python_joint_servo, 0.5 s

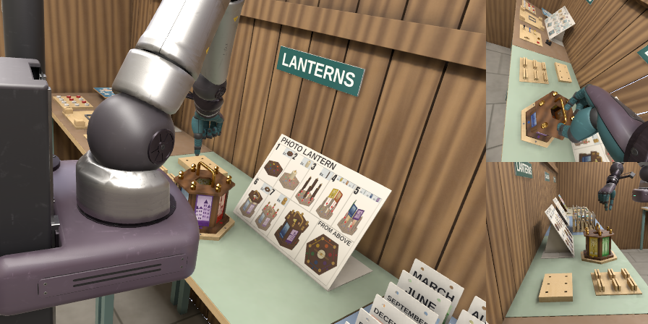R joints -29 31 24 117 23 -6 -39, 349 396 266, 3 5 -100, 49 87 5, 18, tips 15 24 124, 15 70 125, 7 43 70, -10 41 65, -22 40 58. Torso joints 897. Base. Camera -83 -518 646, 50 78 -37, 87 -47 16
arm.servo_j([-0.512, 0.548, 0.410, 2.036, 0.405, -0.100, -0.683])
arm.gripper.move(0.018)
arm.move_thumb(0.015, 0.024, 0.124)
arm.move_index(0.015, 0.070, 0.125)
arm.move_middle(0.007, 0.043, 0.070)
arm.move_ring(-0.010, 0.041, 0.065)
arm.move_little(-0.022, 0.040, 0.058)
torso.move(0.897)
base.move(0.000, 0.000, 0.000)

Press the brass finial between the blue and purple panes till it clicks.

arm.servo_j([-0.542, 0.488, 0.373, 2.028, 0.426, -0.034, -0.677])
arm.gripper.move(0.017)
arm.move_thumb(0.014, 0.024, 0.124)
arm.move_index(0.015, 0.069, 0.125)
arm.move_middle(0.007, 0.043, 0.073)
arm.move_ring(-0.010, 0.040, 0.066)
arm.move_little(-0.021, 0.039, 0.059)
